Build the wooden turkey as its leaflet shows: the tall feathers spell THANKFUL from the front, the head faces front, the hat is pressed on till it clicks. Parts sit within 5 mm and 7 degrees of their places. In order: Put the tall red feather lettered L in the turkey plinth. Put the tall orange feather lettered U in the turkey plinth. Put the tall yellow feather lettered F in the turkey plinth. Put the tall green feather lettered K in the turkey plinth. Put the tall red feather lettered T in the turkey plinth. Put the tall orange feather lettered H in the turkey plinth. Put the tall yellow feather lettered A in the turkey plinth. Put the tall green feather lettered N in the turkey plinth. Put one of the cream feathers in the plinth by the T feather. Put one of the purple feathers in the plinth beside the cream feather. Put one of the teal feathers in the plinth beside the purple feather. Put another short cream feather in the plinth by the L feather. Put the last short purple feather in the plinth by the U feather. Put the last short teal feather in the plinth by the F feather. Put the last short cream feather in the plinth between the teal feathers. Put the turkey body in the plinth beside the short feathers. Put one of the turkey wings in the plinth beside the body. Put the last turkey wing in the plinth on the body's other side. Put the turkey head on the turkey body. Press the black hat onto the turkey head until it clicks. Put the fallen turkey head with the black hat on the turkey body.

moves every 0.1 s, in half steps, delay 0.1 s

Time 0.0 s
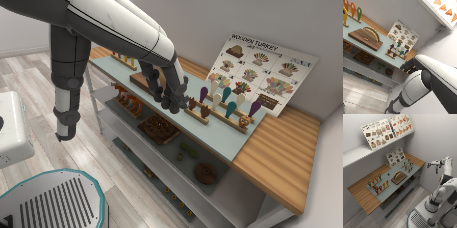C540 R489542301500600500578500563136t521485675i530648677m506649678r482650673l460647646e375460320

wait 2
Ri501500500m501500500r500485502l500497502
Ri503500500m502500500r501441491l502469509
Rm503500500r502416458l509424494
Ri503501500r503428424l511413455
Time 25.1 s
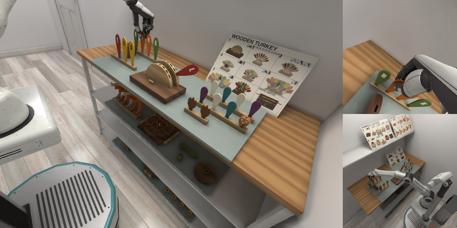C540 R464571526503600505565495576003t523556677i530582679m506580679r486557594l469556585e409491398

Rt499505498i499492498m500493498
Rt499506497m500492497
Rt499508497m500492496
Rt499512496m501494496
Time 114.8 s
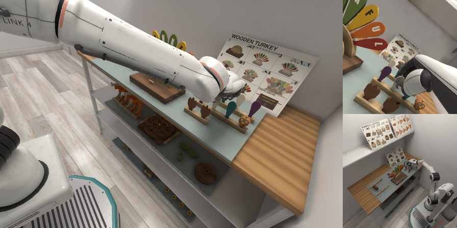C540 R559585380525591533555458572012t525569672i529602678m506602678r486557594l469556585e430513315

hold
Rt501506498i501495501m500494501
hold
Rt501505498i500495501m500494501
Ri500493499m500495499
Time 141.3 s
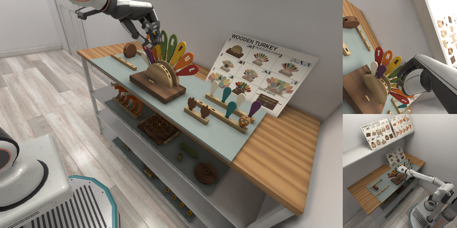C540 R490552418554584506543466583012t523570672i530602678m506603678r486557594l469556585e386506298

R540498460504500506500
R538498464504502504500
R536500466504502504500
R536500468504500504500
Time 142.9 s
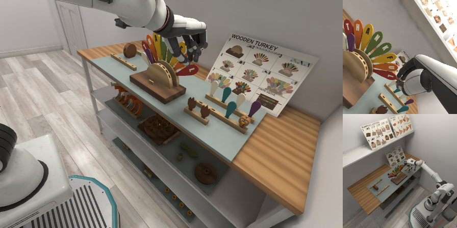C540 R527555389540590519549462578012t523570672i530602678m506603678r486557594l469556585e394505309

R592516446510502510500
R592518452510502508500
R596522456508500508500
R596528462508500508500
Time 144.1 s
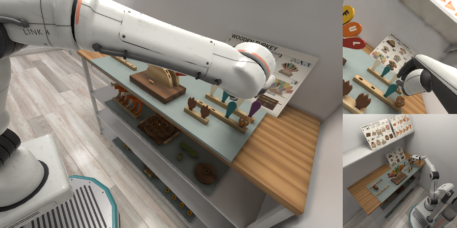C540 R572573368525591533555458572012t523570672i530602678m506603678r486557594l469556585e439517313

hold
hold
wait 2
R494498500
R494498502
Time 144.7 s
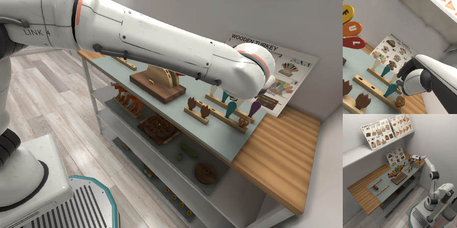C540 R572573368525591533555459572012t523570672i530602678m506603678r486557594l469556585e439517313

hold
R496496500
hold
hold
hold
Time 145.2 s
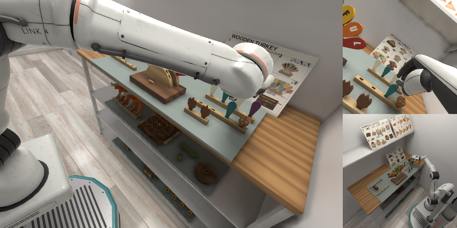C540 R572573369525591533555459572012t523570672i530602678m506603678r486557594l469556585e439517313

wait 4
R498512498
R498526498
R498538498
R496540498500502500500
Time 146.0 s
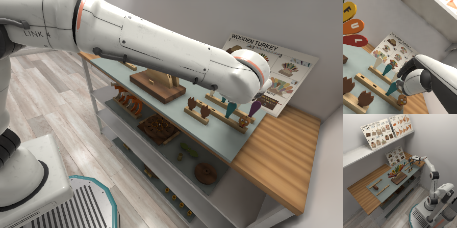C540 R572577369525591533555459572012t523570672i530602678m506603678r486557594l469556585e439517313

R496536498
R496526500
R498514500
hold
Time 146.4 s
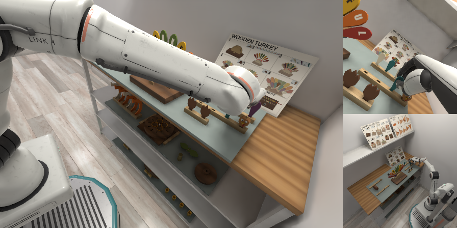C540 R571585368525591533556459572012t523570672i530602678m506603678r486557594l469556585e440518313

hold
hold
Rt501505497i501495500m500494500
hold
Ri500494500m500494500
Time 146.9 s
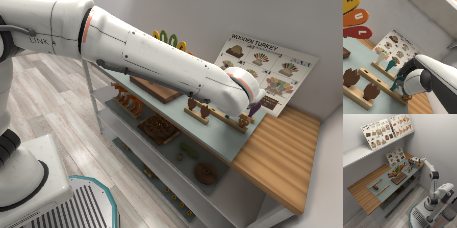C540 R571585368525591533556459572010t523570672i530602678m506602678r486557594l469556585e440518313

Ri500494500m500495500
Rt501503499
Rt501504498i500495500m500494499
Rt501506497i499494500m500493499
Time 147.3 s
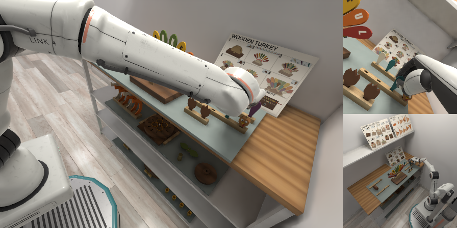C540 R571585368525591533556459572001t524573670i530596679m506595678r486557594l469556585e440518313

Rt501508496i499493499m500493499
Rt501509496i499490498
Rt501510495i499490497
hold
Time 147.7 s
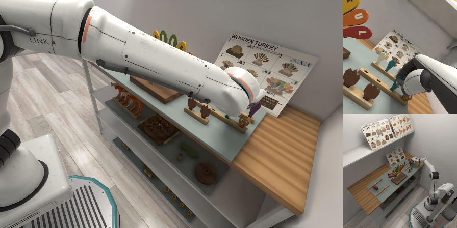C540 R571585368525591533556459572000t524573670i530595679m506592678r486557594l469556585e440518313

hold
R498482500t500503499i501495498m500503499
R496464500i502493498m500505499
R492450500t500505498i502491498m501505499
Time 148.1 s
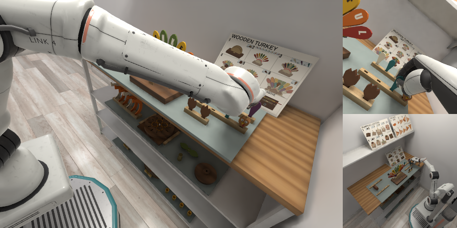C540 R572584368525591533556459572000t524574670i529595679m505593678r486557594l469556585e440518313

R482448504500500498500i501490498
R458450514498500496500t501506498i499490498m501496499
R432454520496500496500t501507497i497490497m500492499
R412462528496500496500
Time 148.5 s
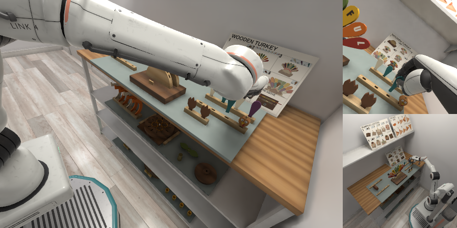C540 R567574370526591532555458572001t524573670i532593679m506599678r486557594l469556585e434514313

R404468532494498496500
R404472538494498496500t501503498i500498500m499498500
R406474542494500496500t502506496i500497499m499497499
R408474548494500496500t502508495i501495499m499496499
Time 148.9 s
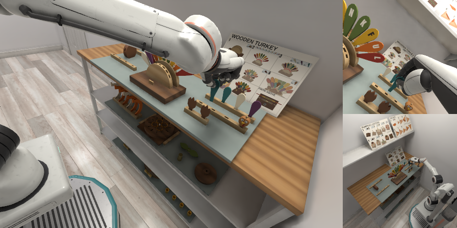C540 R548566377530591529554458573000t523572670i530593678m506595678r486557594l469556585e414507313

R410472552494498496500t502510495i500492498m500495499
R412472556494498496500t502511495i500490497m500494498
R416472558494498496500t502511495i499489497m501494498
R424474554494498496500
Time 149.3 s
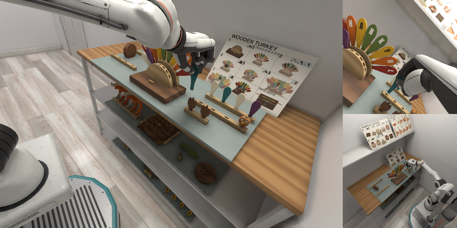C540 R527560390534591525552460575000t524574669i530594678m505593678r486557594l469556585e393505309

R430476550496498496500
R438478546498498498500
R444480542498500498500
R452482538496500498500
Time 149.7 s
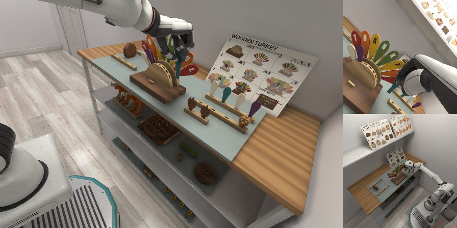C540 R514556400537590522551460577000t525574669i530594678m506593678r486557594l469556585e387506305

R454484538498498498500
R456482538498498498500
R458484538498498498500
R460484540498498498500
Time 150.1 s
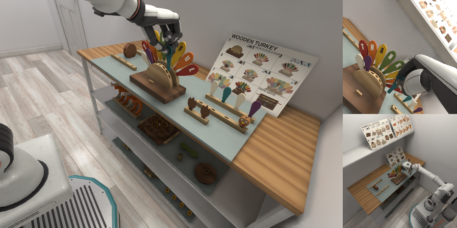C540 R503552409539590519550462578000t525574669i530594678m506593678r486557594l469556585e385506302

R462484540498500498500
R462482544498500498500
R462484546498498496500
R462484552498498496500
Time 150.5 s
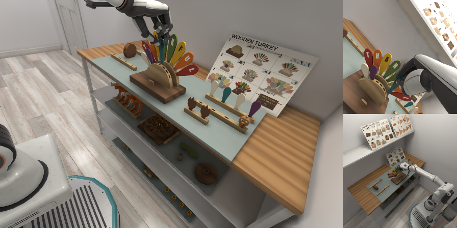C540 R495549417541590518549462578000t525574669i530594678m506593678r486557594l469556585e386506301

R462486556498500496500
R466494554498500498500
R470502548498498498500
R482516528
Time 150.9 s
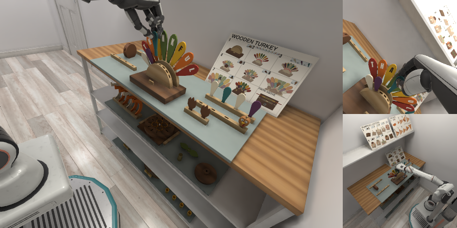C540 R487547430543589515548463580000t525574669i530594678m506593678r486557594l469556585e391505305

R494526510500498498500
R500520500
R500506498
hold
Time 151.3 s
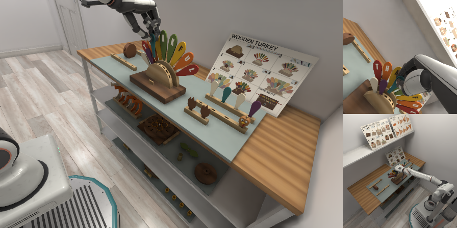C540 R486551433544588515547463580000t525574669i530594678m506593678r486557594l469556585e392505305

hold
hold
R500498498500502500500
hold
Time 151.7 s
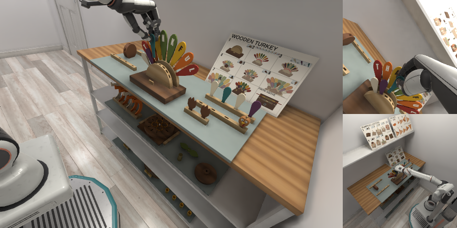C540 R485551433544588515547463580000t525574669i530594678m506593678r486557594l469556585e392505305

hold
hold
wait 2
R502504498500500498500
R504508496498502496500
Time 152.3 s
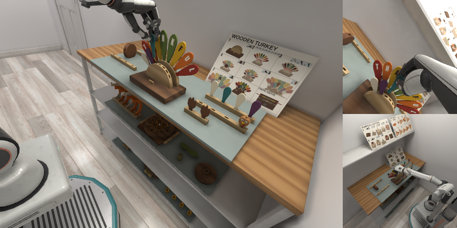C540 R486551433545588515547463580000t525574669i530594678m506593678r486557594l469556585e392505305

R504512496498502496500
R504512496500502496500
R504514494500502496500
R504514494500502496500
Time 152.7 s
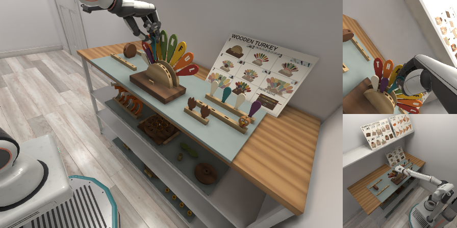C540 R487554433547587513547462579000t525574669i530594678m506593678r486557594l469556585e392505305

R504514494
R504516494
R504518494
R504516494
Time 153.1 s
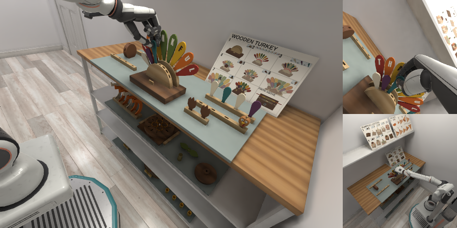C540 R488557432549586513547461579000t525574669i530594678m506593678r486557594l469556585e392505305

hold
hold
hold
hold
hold
